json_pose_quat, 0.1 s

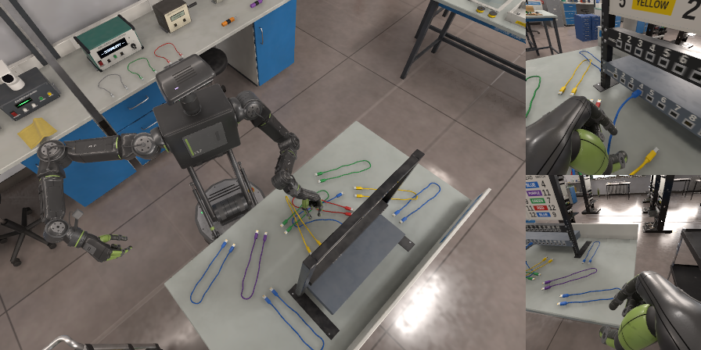R 328 -423 287, -12 63 -77, 98 18 -1, 14, tips 15 26 124, 15 67 125, 7 43 74, -10 40 66, -21 39 60. L 493 294 119, 64 -10 -76, -15 -99 0, 14, tips 15 -26 124, 15 -67 126, 6 -43 74, -10 -40 66, -21 -39 59. Base. Camera 859 -53 1322, -47 17 -87, 43 90 -6
{"right": {"position": [0.328, -0.423, 0.287], "rotation": [0.262, -0.602, -0.723, -0.215], "gripper": 0.014, "thumb": [0.015, 0.026, 0.124], "index": [0.015, 0.067, 0.125], "middle": [0.007, 0.043, 0.074], "ring": [-0.010, 0.040, 0.066], "little": [-0.021, 0.039, 0.060]}, "left": {"position": [0.493, 0.294, 0.119], "rotation": [0.028, 0.936, -0.070, 0.344], "gripper": 0.014, "thumb": [0.015, -0.026, 0.124], "index": [0.015, -0.067, 0.126], "middle": [0.006, -0.043, 0.074], "ring": [-0.010, -0.040, 0.066], "little": [-0.021, -0.039, 0.059]}, "base": [0.000, 0.000, 0.000]}

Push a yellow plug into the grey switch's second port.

{"right": {"position": [0.329, -0.423, 0.287], "index": [0.015, 0.068, 0.125], "little": [-0.021, 0.039, 0.059]}, "left": {"position": [0.513, 0.278, 0.103], "rotation": [-0.001, 0.939, 0.007, 0.345], "thumb": [0.015, -0.026, 0.125], "index": [0.015, -0.068, 0.126], "ring": [-0.010, -0.040, 0.067]}}
